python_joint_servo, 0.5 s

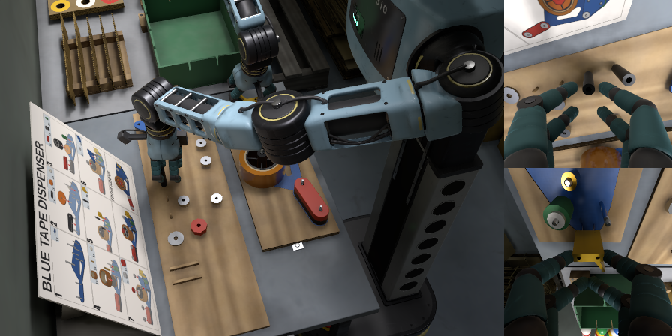R joints 92 40 -128 132 -113 82 -84, 292 -206 100, 0 -34 -94, 100 2 0, 30, tips 19 -23 130, 19 23 131, -19 6 126, -19 -6 126. L joints 72 -10 -102 42 -95 71 -50, 511 -60 62, 0 0 -100, -26 -97 0, 25, tips 19 20 131, 19 -20 131, -19 -21 131, -19 20 131. Torso joints 831. Base. Camera 525 728 1063, -15 -59 -79, -97 26 -1
right.servo_j([1.613, 0.693, -2.238, 2.295, -1.967, 1.428, -1.471])
right.gripper.move(0.030)
right.move_thumb(0.019, -0.023, 0.130)
right.move_index(0.019, 0.023, 0.131)
right.move_middle(-0.019, 0.006, 0.126)
right.move_ring(-0.019, -0.006, 0.126)
left.servo_j([1.264, -0.181, -1.784, 0.728, -1.663, 1.241, -0.875])
left.gripper.move(0.025)
left.move_thumb(0.019, 0.020, 0.131)
left.move_index(0.019, -0.020, 0.131)
left.move_middle(-0.019, -0.021, 0.131)
left.move_ring(-0.019, 0.020, 0.131)
torso.move(0.831)
base.move(0.000, 0.000, 0.000)

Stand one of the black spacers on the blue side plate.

right.servo_j([1.549, 0.660, -2.264, 2.232, -2.025, 1.388, -1.460])
right.gripper.move(0.015)
right.move_thumb(0.019, -0.007, 0.126)
right.move_index(0.019, 0.000, 0.122)
right.move_middle(-0.019, 0.003, 0.124)
right.move_ring(-0.019, -0.001, 0.124)
left.gripper.move(0.000)
left.move_thumb(0.019, 0.011, 0.131)
left.move_index(0.019, -0.012, 0.131)
left.move_middle(-0.019, -0.013, 0.131)
left.move_ring(-0.019, 0.010, 0.131)
